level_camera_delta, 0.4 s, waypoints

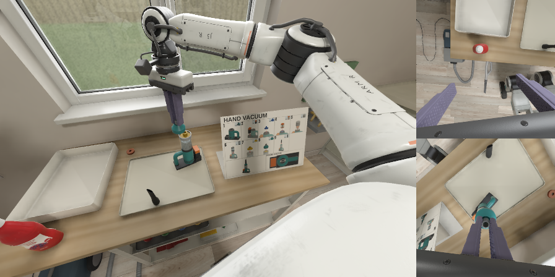R -108 285 398, -1 100 0, -86 -1 51, 16. L -455 200 42, 0 100 0, 88 0 48, 128. Base. Head -28 43. Camera 1210, 0 68 73, 100 0 0

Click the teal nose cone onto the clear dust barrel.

R516509519500500499490 L499500499 B500500500
